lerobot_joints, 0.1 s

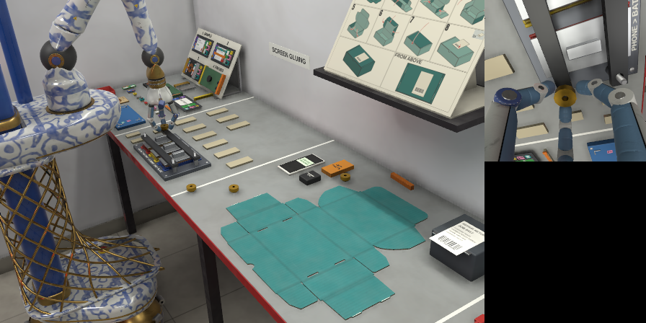R joints 21 31 3 139 -7 9 -144, 345 -87 65, 1 1 -100, -69 72 0, 32, tips 0 -24 147, 21 12 147, -21 12 147. Torso joints 559. Base. Camera -224 -1746 808, 41 78 -47, 86 -50 -7
{"j1.pos": 20.5, "j2.pos": 31.0, "j3.pos": 3.3, "j4.pos": 139.2, "j5.pos": -7.5, "j6.pos": 9.4, "j7.pos": -143.9, "grip.pos": 22, "thumb_x.pos": 0.0, "thumb_y.pos": -23.5, "thumb_z.pos": 146.9, "index_x.pos": 21.2, "index_y.pos": 12.3, "index_z.pos": 146.6, "middle_x.pos": -20.5, "middle_y.pos": 12.1, "middle_z.pos": 146.9, "t1.pos": 559.1, "forward.pos": 0.0, "left.pos": 0.0, "turn_left.pos": 0.0}

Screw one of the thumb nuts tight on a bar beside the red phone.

{"j1.pos": 23.1, "j2.pos": 31.2, "j3.pos": 6.0, "j4.pos": 139.0, "j5.pos": -14.4, "j6.pos": 9.8, "j7.pos": -151.3, "grip.pos": 16, "thumb_x.pos": 0.0, "thumb_y.pos": -18.7, "thumb_z.pos": 146.9, "index_x.pos": 17.2, "index_y.pos": 9.8, "index_z.pos": 146.6, "middle_x.pos": -16.1, "middle_y.pos": 9.2, "middle_z.pos": 146.9, "t1.pos": 559.1, "forward.pos": 0.1, "left.pos": 0.0, "turn_left.pos": 0.0}
